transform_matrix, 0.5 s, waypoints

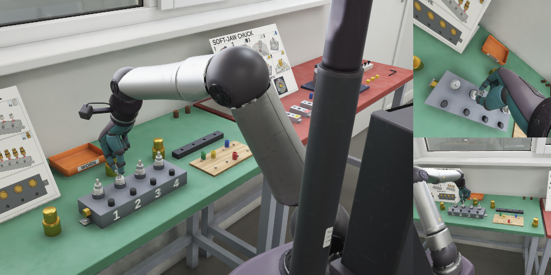R 513 245 90, -28 -5 -96, 94 19 -29, 4, tips 15 34 124, 15 62 125, 7 45 64, -10 42 58, -22 41 52. Base. Camera -397 541 644, 77 -47 -44, -51 -86 2
matrix: -0.201 0.939 -0.280 0.513 0.979 0.194 -0.054 0.245 0.004 -0.285 -0.958 0.090; gripper: 0.004; thumb: 0.015 0.034 0.124; index: 0.015 0.062 0.125; middle: 0.007 0.045 0.064; ring: -0.010 0.042 0.058; little: -0.022 0.041 0.052
base: 0.000 0.000 0.000

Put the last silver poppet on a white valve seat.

matrix: -0.203 0.977 -0.066 0.507 0.979 0.203 -0.003 0.243 0.010 -0.065 -0.998 0.087; gripper: 0.000; thumb: 0.016 0.042 0.122; index: 0.016 0.054 0.123; ring: -0.011 0.042 0.058
